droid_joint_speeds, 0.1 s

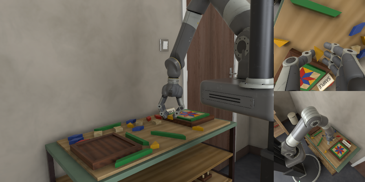R joints 12 37 17 121 -24 23 -35, 530 44 888, 8 7 -99, 67 73 10, 27, tips 0 -25 175, 30 22 177, 0 25 178, -30 22 177. Torso joints 829. Base. Camera -400 635 1182, 91 -39 -14, -40 -92 -5

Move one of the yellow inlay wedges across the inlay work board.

[-0.12, 0.30, -0.14, -0.01, -0.03, -0.32, 0.16, 0.92, 0.000, 0.000, 0.000, 0.000, 0.000, 0.000, 0.000, 0.000, 0.000, 0.000, 0.000, 0.000, 0.001, 0.000, 0.000, 0.00]
